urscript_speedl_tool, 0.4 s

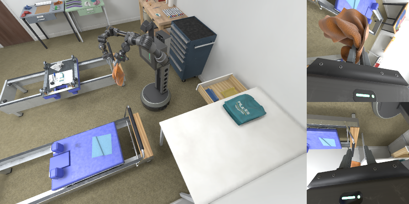R -560 1081 1294, 33 82 -47, 77 5 63, 37. L -402 884 1025, -58 70 -41, -58 -71 -40, 13. Base. Camera 2081, -2 84 54, 100 2 0

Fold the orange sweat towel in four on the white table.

speedl(in_tool([-0.001, -0.001, 0.000, 0.00, 0.00, 0.00]), a=5) # right
rq_move(170) # right
speedl(in_tool([0.002, 0.001, -0.002, 0.01, 0.00, -0.01]), a=5) # left
rq_move(239) # left
set_base([0.000, 0.000, 0.505])
